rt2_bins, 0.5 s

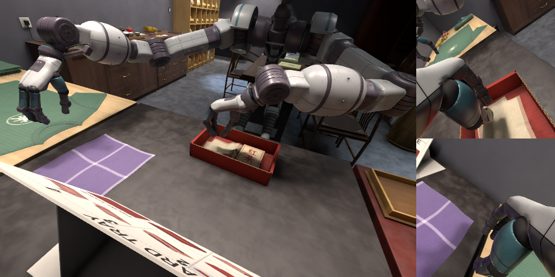R 944 -557 947, 0 0 -100, 100 8 0, 52, tips 21 22 153, 30 95 154, 6 94 155. L 704 -68 906, 0 -8 -100, 1 100 -8, 9, tips 22 -44 153, 30 -73 155, 6 -73 154. Base. Camera 1273 85 1271, -78 -27 -56, -38 92 10

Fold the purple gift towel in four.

0 129 138 121 128 128 128 143 128 128 128 128 128 128 128 128 128 155 96 157 141 129 183 237 128 128 128 128 128 128 128 128 128 128 128 128
